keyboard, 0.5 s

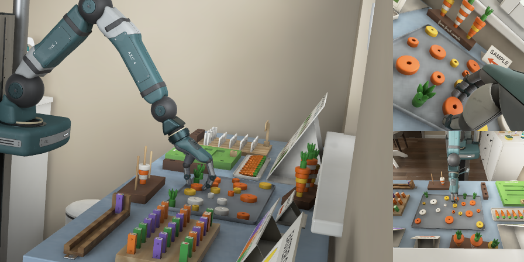R 51 493 1849, 3 100 8, 93 0 -38, 33, tips 15 23 124, 24 71 125, 7 72 125. Base. Camera 515, 2 18 98, 100 -10 0

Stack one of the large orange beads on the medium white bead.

> x17 thumb 1 11 -3 index -1 -5 -2 middle 0 -4 -2
